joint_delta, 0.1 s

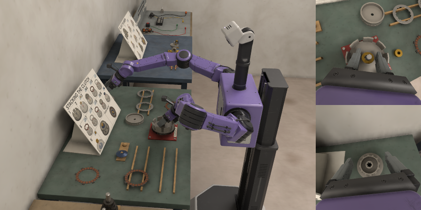R joints 106 30 55 51 94 41 9, 802 -304 71, 71 4 -71, 6 -100 0, 94. L joints 126 33 63 135 50 63 64, 422 8 64, 54 -31 -78, -51 -86 -1, 44. Torso joints 615. Base. Camera 332 1481 1065, 7 -85 -52, -100 -8 1

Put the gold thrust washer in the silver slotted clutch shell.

R499500500499501500500500 L497483522433665516371500 B500500500
